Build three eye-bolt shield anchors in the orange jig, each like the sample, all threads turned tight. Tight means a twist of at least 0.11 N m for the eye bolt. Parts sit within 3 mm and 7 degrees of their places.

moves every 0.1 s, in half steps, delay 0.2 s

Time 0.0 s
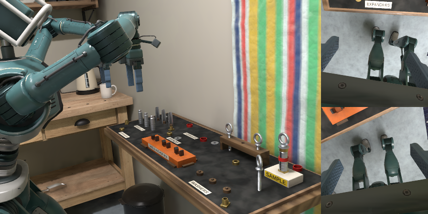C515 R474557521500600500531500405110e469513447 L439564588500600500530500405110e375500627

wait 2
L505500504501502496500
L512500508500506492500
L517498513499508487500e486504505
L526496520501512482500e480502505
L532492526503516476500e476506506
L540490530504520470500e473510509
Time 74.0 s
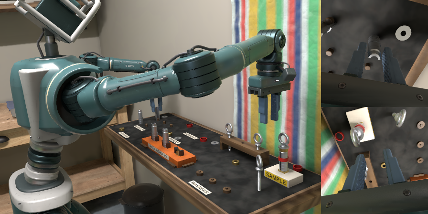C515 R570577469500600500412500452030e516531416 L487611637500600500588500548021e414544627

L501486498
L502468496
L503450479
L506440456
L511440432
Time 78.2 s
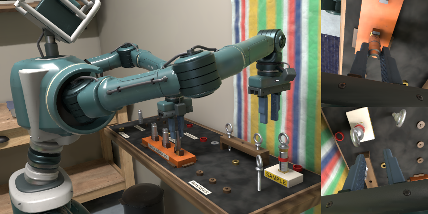C515 R570577469500600500412500452030e516531416 L507601514500600500588500547021e467534576

L500512500
L500508500
L500506500
hold
hold
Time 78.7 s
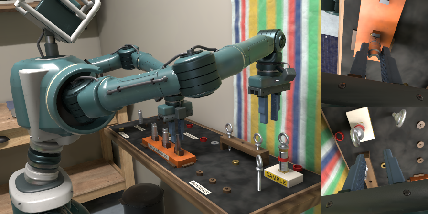C515 R570577469500600500412500452030e516531416 L507604514500600500588500547021e467536576

L500502500499500502519
hold
L500502500500500500500
hold
L500496500
L500484500
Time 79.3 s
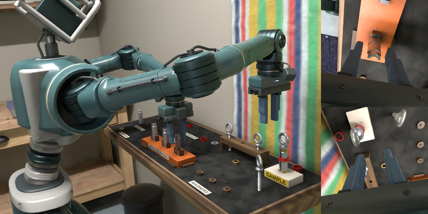C515 R570577469500600500412500452030e516531416 L507604514499600499588501547040e467536576

L498472504
L492460521
L485456544e478468540
L476468573
L468484593
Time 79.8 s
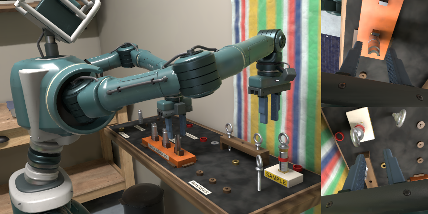C515 R570577469500600500412500452030e516531416 L506598517500600499588501547040e464531581

L466492601
L466494601
L464498602
L464500602
L465500603
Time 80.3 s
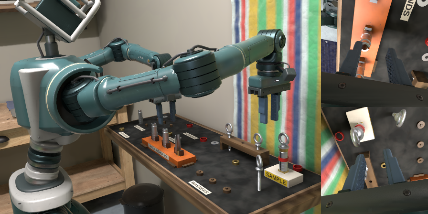C515 R570577469500600500412500452030e516531416 L497594542500600499588501547040e449529603

L466500601e425502559
L466502601e421502553
L464502601
L466502601
L466504601
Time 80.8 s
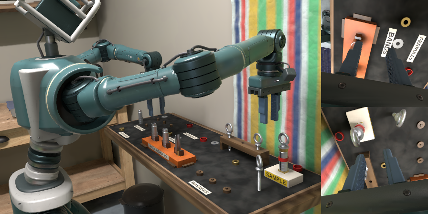C515 R570578469500600500412500452030e516531416 L488594570500600499588501547040e428531619

L466508601
L465508603
L465508603e427508518
L466508601
L469510601
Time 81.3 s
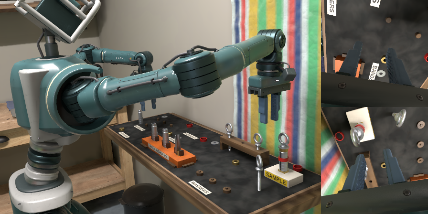C515 R570577469500600500412500452030e516531416 L478596598499600499588501547040e407535627

L468514598
L471514586
L477514571503500499500
L484516548
L490516529
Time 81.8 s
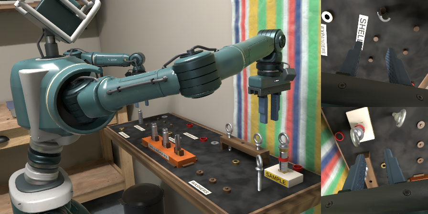C515 R570577469500600500412500452030e516531416 L469599623500600499588501547040e394540629

L496510513
hold
hold
hold
L503510499
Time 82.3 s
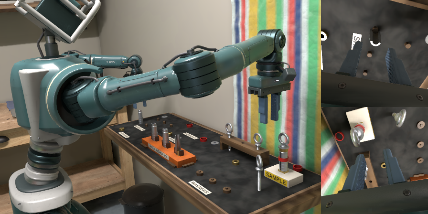C515 R570577469500600500412500452030e516531416 L467602629500600500588500547040e393541629

L503520499500498500500
L501528498
L501530498
L501528498
L500524500
